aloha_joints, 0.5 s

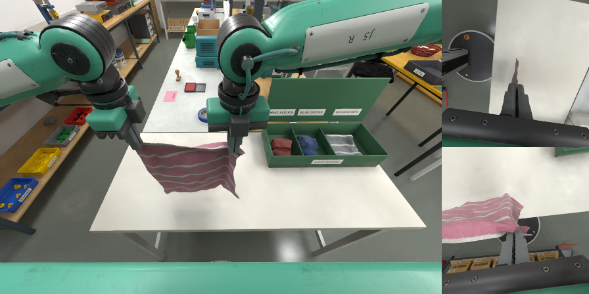R joints 122 24 -98 122 -62 80 89, 392 -29 339, 0 0 -100, 7 -100 0, 2. L joints 99 52 -74 130 109 -103 -9, 405 201 337, 1 0 -100, 100 -1 1, 2. Torso joints 697. Base. Head 0 49. Camera 133 1 635, 66 0 -75, 0 -100 0
[1.736, 0.902, -1.299, 2.277, 1.899, -1.805, -0.156, 0.02, 2.137, 0.425, -1.717, 2.124, -1.082, 1.396, 1.545, 0.02, 0.697, 0.000, 0.000, 0.000, -0.001, 0.849]

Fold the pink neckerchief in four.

[1.736, 0.902, -1.299, 2.277, 1.900, -1.805, -0.156, 0.00, 2.137, 0.424, -1.717, 2.124, -1.082, 1.396, 1.545, 0.05, 0.697, 0.000, 0.000, 0.000, -0.001, 0.848]
